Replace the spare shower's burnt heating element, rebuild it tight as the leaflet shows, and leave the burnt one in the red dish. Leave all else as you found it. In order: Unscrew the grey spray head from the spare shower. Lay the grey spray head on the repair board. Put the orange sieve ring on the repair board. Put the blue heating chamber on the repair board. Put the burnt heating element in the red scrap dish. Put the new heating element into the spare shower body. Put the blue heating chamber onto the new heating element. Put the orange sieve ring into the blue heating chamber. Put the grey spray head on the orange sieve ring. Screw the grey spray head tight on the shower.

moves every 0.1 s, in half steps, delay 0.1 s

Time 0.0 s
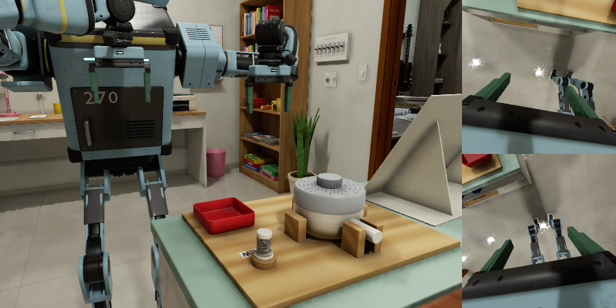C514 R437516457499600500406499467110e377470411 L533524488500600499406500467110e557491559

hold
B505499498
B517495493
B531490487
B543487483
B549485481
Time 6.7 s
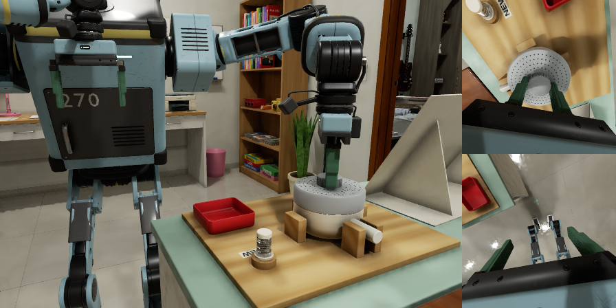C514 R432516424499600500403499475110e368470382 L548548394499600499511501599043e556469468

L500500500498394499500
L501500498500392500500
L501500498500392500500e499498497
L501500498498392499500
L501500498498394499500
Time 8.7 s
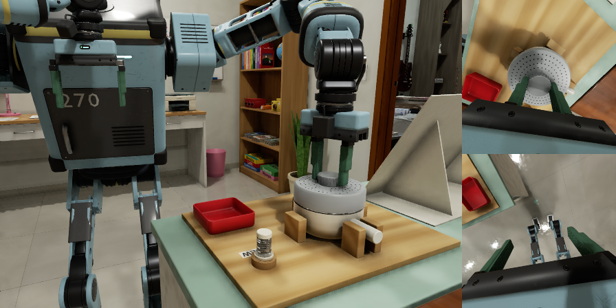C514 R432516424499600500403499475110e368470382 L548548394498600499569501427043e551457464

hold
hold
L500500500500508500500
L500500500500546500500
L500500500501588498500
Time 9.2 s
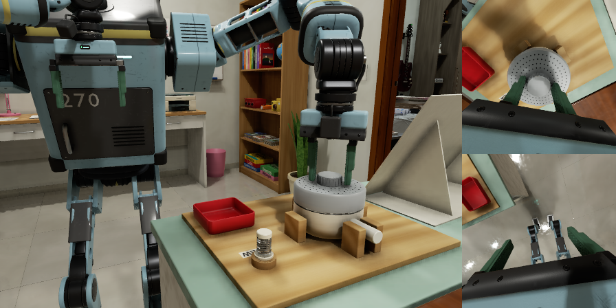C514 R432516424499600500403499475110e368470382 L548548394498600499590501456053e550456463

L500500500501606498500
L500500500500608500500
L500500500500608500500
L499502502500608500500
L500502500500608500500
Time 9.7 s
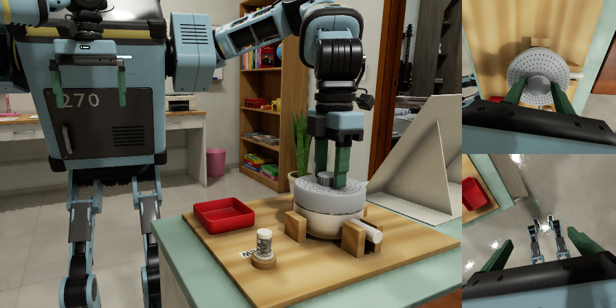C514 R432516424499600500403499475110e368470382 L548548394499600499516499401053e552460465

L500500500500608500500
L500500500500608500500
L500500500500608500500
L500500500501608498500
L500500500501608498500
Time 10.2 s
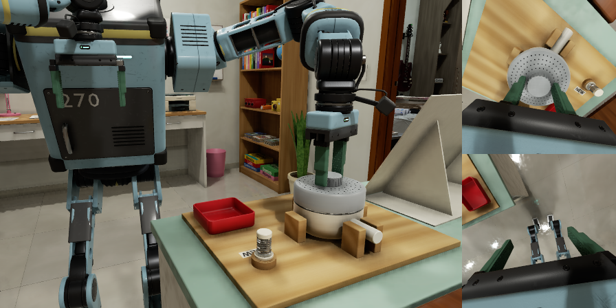C514 R432516424499600500403499475110e368470382 L548548394499600499423498436053e554463467

L500500500502610501500
L502500501502608501500
L500500500500608500500
L500502500500608500500
L500500500500608500500e505514504
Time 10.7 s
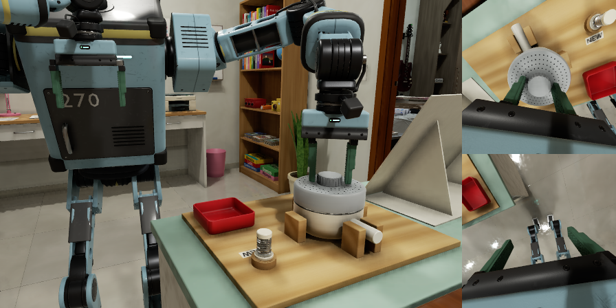C514 R432516424499600500403499475110e368470382 L548548394499600499406499534053e555466468

L500500500500600500500
L500500500500562500500
L500500500500522500500
hold
hold
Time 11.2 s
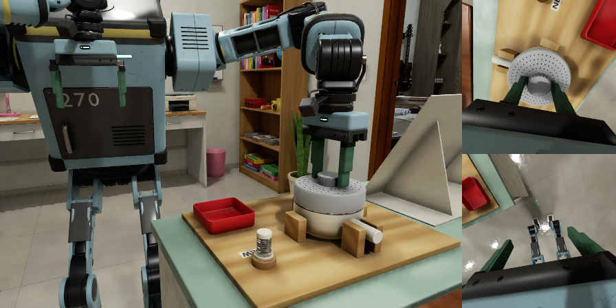C514 R432516424499600500403499475110e368470382 L548548394499600499450500587053e556468468

L500500500500500500460
L500500500500500500460
L500500500500500500460
L500500500500498500490
L500500500500492500490
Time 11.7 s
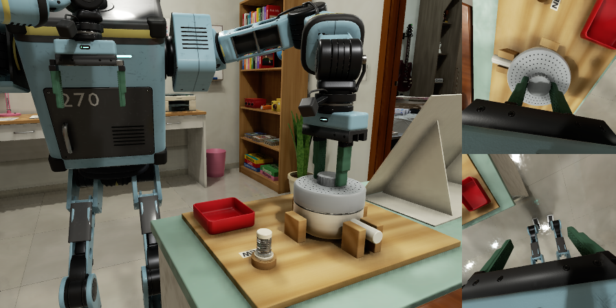C514 R432516424499600500403499475110e368470382 L548548394499600499450500587043e556468468

L500500500500454500490
L500500500500412500500
L500500500500396500500
L501500498500392500500
L501500498500392500500
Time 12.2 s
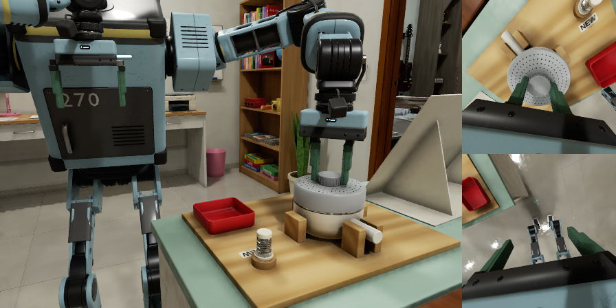C514 R432516424499600500403499475110e368470382 L548548394499600499407499537043e555466468

L501500498500392500500e498496499
L501500498500392500500
L500500500498392499500
L500500500498392499500
L501500498500392500500
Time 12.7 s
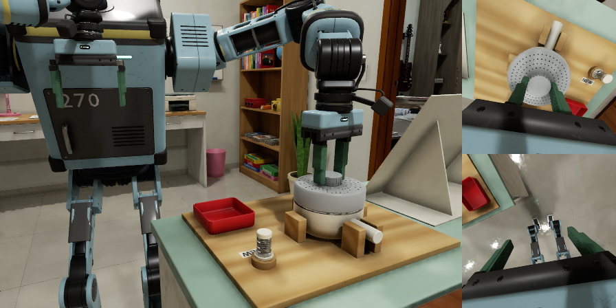C514 R432515424499600500403499475110e368470382 L548548394499600499421498439043e554464467

L501498498500392500500
L501498498500392500500
L501498498500392500500
L500498500498392499500
L500498500498392499500
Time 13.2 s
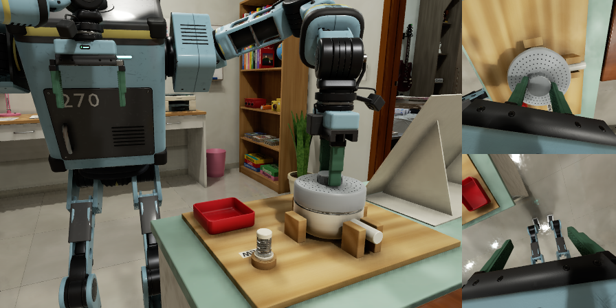C514 R432516424499600500403499475110e368470382 L548547394498600499513500401043e552460465

L500498500500392500500
L500498500500392500500
L500498500500400500510
L500498500500438500500
L500498500500478500500
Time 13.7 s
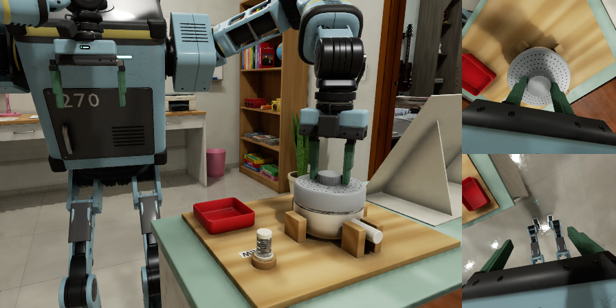C514 R432516424499600500403499475110e368470382 L548547394499600499589501454053e550456463

hold
L500502500500508500500
L500502500500548500500
L502500501500588500500
L500500500500606500500
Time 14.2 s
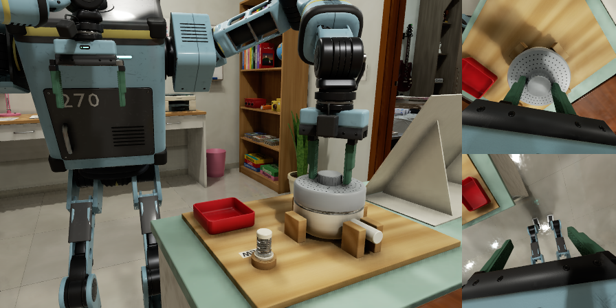C514 R432516424499600500403499475110e368470382 L548547394499600499578501437053e550456463

L500502500500608500500
L500500500500608500500
L500500500500608500500
L500500500500608500500
L500500500500608500500
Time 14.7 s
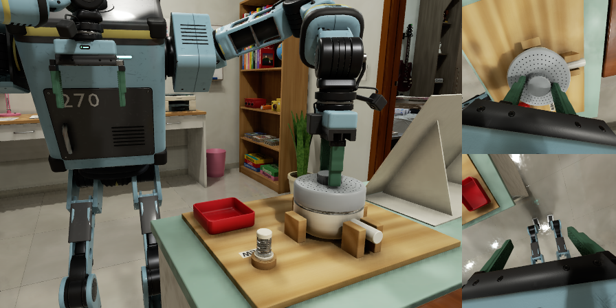C514 R432516424499600500403499475110e368470382 L548547394499600499485499401053e552460466

L499502502500608500500
L500502500500608500500
L500500500500608500500
L500500500500608500500
L500500500500608500500
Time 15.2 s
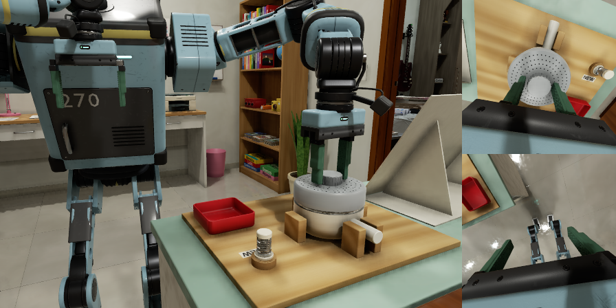C514 R432516424499600500403499475110e368470382 L548547394499600499407498463053e554464467

L500500500500608500500e506516506
L500500500500608500500
L500500500500610500500
L500500500500610500500
L500500500500600500500
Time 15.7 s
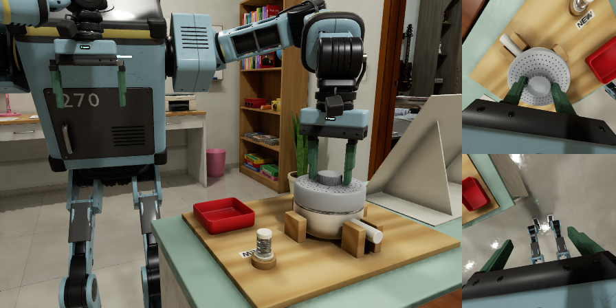C514 R432516424499600500403499475110e368470382 L548547394498600499421499562053e555467468

L500500500498562499500
hold
L500500500500502500500
hold
L500500500500500500460
L500500500500500500460
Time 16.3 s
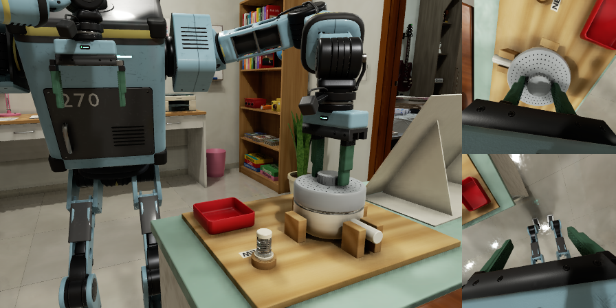C514 R432516424499600500403499475110e368470382 L548547394498600499450500586053e556468469

L500500500500500500460
L500500500500500500490
L500500500500492500490
L500500500500454500490
L500500500500412500500
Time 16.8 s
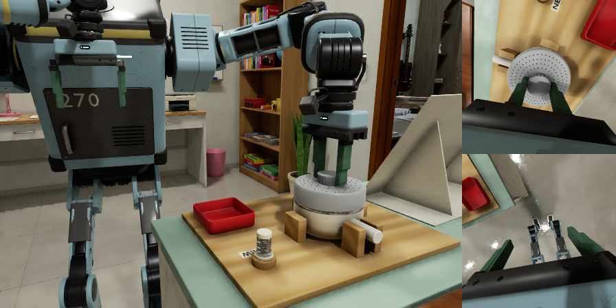C514 R432516424499600500403499475110e368470382 L548547394498600499448500585042e556468468

L500500500500394500500
L500498500500392500500e498494499
L500498500500392500500
L500498500500392500500
L500498500500392500500
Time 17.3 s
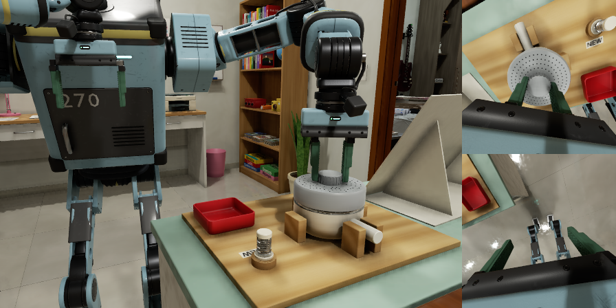C514 R432516424499600500403499475110e368470382 L548547394499600499400499507042e555466468

L500498500500392500500
L501498498500392500500
L500498500500392500500
L500498500500392500500
L500498500500392500500e498494499
